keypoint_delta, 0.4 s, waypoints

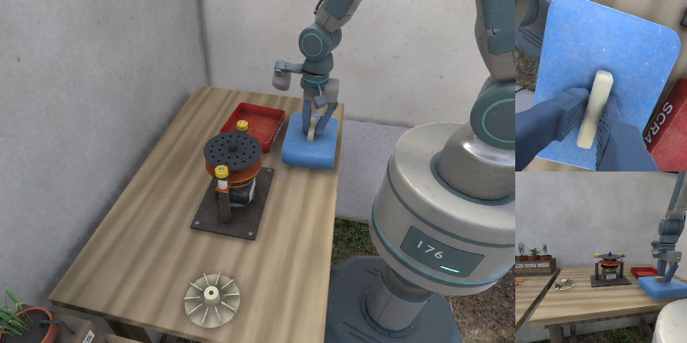R 141 556 747, 1 100 0, -97 1 23, 15. Base. Camera 620, 0 69 72, 100 0 0

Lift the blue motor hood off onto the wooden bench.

R499506500486500503515500497 B500500500
